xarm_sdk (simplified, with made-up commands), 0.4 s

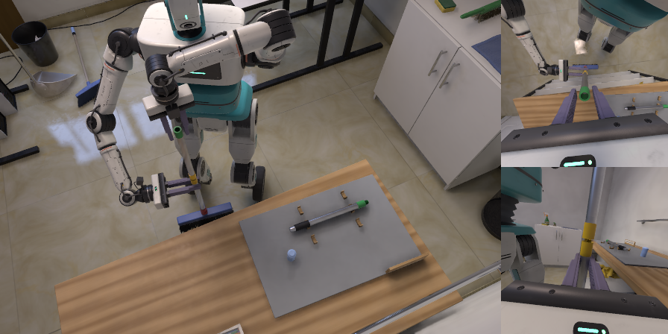R 362 8 51, -34 94 0, 94 34 0, 21. L 366 3 388, 1 -2 -100, -52 85 -2, 38. Base. Camera 985 326 1309, -49 -8 -87, -12 99 -3
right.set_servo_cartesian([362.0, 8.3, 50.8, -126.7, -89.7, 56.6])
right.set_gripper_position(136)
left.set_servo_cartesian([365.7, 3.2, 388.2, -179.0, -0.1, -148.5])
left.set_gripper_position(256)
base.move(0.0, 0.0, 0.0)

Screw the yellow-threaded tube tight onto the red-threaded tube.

right.set_servo_cartesian([362.1, 8.2, 51.7, -113.0, -89.8, 42.9])
right.set_gripper_position(0)
left.set_servo_cartesian([365.9, 3.3, 388.4, -179.1, -0.2, -126.2])
base.move(0.1, 0.2, 0.0)
